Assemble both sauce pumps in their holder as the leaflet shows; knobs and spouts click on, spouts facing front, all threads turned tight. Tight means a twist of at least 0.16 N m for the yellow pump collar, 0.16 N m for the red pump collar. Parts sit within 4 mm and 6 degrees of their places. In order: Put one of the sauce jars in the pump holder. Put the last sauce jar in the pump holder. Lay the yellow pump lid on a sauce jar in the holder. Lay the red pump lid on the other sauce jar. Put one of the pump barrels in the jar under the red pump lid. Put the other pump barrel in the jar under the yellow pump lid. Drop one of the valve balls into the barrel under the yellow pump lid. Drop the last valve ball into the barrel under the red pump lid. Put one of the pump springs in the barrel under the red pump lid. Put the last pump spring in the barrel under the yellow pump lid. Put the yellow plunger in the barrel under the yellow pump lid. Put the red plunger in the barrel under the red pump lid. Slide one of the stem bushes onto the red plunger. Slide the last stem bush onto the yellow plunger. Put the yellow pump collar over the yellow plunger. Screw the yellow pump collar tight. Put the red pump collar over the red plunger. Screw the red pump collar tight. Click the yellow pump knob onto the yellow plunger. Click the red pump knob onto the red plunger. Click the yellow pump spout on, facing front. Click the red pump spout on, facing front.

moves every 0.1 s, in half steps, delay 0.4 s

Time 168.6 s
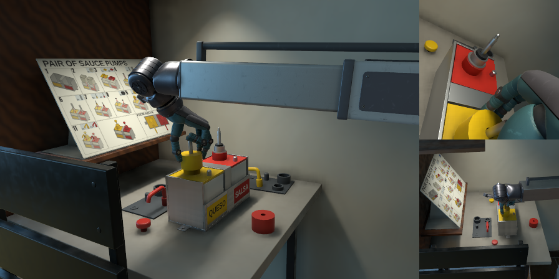C512 R487554450500600500585500552045t516514622i524574623m507575623r492528565l483531557e488505421

Rm500501500r500500501
R500498500498496500500t500499500i499500500r500500499
R500498500498490500500t500499500i499500500m500500499r500500499
R500500500500484500500t500497500i499502500m500502500
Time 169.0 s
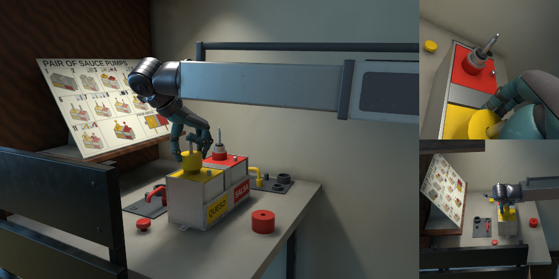C512 R487554450500600500586500551047t516514622i525576623m507576623r492528566l483531557e488505421

R500500500502466500500t500494500i499507500m500508500r500500503l500500503
R500500502500444500500i500512500m500509500r500501505l500500505
R500500502500420500500t499498500i500508500m500506500r500501505l499501510
R500500502500402500500t499501500i500503500l499501506
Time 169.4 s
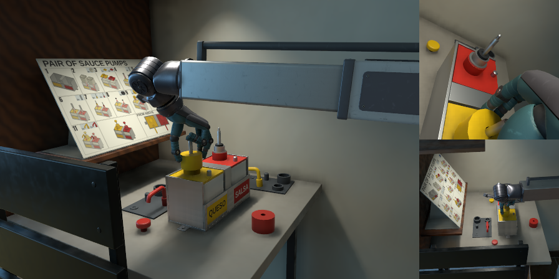C512 R487554450500600500582500557051t516512622i524577623m507578623r492528566l483531557e489505420

R500500502502396500500t499502500i500499500r500501503
R500500502502394500500r500501503l500501502
R500500500500394500500i500499500l500501503
R502498502500394502500r499502504l500501505
